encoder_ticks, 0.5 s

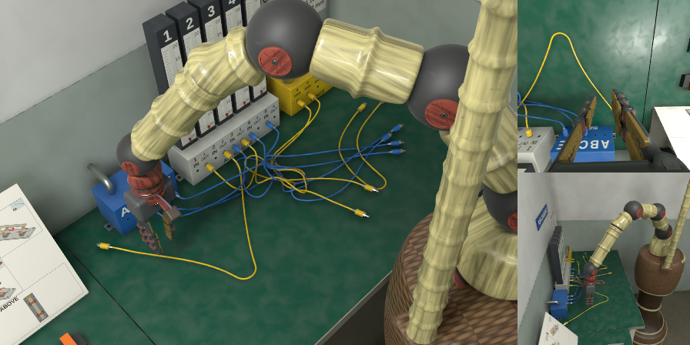R joints -52 40 28 73 -3 36 30, 454 531 123, 5 2 -100, -40 92 0, 32. Torso joints 330. Base. Camera -381 548 1186, 64 -19 -74, -35 -93 -6
1457,2499,2367,2881,2019,2459,2393,32,330,0,0,2048

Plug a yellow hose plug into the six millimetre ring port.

1462,2493,2369,2886,2023,2455,2385,32,330,-11,28,2048
